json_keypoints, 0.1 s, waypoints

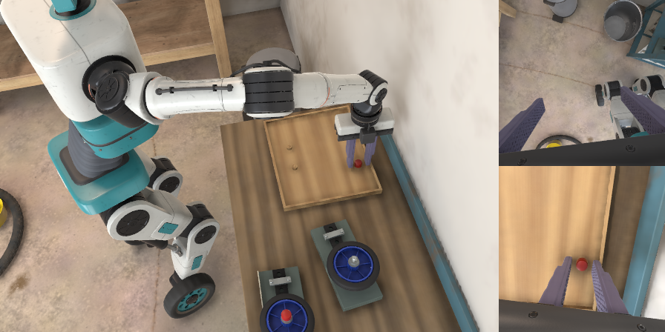R 496 -471 29, 0 0 -100, 87 -49 0, 34. L 318 316 253, 0 0 -100, 0 -100 0, 128. Base. Camera -67 -951 994, 27 53 -80, 81 -57 -10
{"right": {"points": [495.3, -471.3, 148.8, 471.9, -458.1, 28.7, 519.2, -484.8, 28.8]}, "left": {"points": [317.6, 316.3, 373.2, 317.8, 242.2, 253.2, 317.8, 390.2, 253.1]}, "base": [0.0, 0.0, 0.000]}

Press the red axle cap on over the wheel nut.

{"right": {"points": [495.5, -471.9, 144.3, 482.7, -464.6, 24.3, 507.8, -478.7, 24.2]}, "left": {"points": [319.4, 315.5, 373.2, 319.4, 241.5, 253.2, 319.4, 389.5, 253.2]}}
